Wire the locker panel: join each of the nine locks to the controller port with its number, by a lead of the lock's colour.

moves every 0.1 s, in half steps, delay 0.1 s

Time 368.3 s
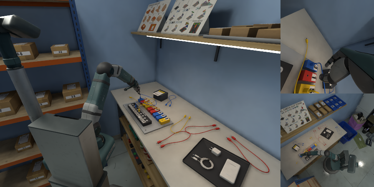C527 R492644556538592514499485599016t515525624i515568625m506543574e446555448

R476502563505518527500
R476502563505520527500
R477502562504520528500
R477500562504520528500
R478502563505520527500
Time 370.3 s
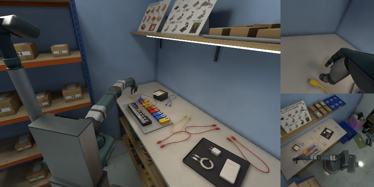C527 R474668601474595519563502577016t515525624i515568625m506543574e448608482

hold
R495504496
R487510491500498500500
R479516485
R474524481500496500500
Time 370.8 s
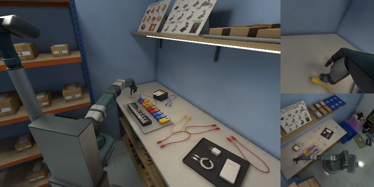C527 R472670600474595519563502578016t515525624i515568625m506543574e448605481

R477530482
R484534486500498500500
R493528493
R496520498
R499510498
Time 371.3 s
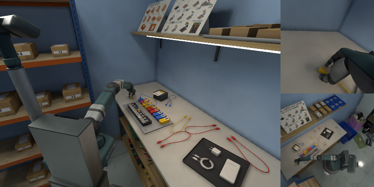C527 R468677596474595519561501579016t515525624i515568625m506543574e446599480

R500504500
hold
hold
Rt500505500i500496500
hold
Rt500505500i500495500
